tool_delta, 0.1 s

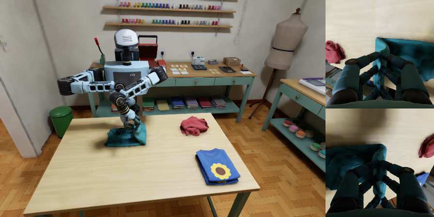R -159 654 954, 37 93 -5, 92 -36 13, 0, tips 18 -9 128, 19 7 128, -19 8 129, -19 -7 128. L -143 654 830, 35 93 14, -92 37 -12, 0, tips 19 9 128, 19 -7 128, -19 -9 129, -19 8 128. Base. Camera 788, 2 53 85, 100 -4 0

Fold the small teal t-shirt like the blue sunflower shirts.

R501492505499500500500t500521488i500469478m500468477r500532477 L501508505500500500500t500479488i500530478m500533477r500468478 B500500500
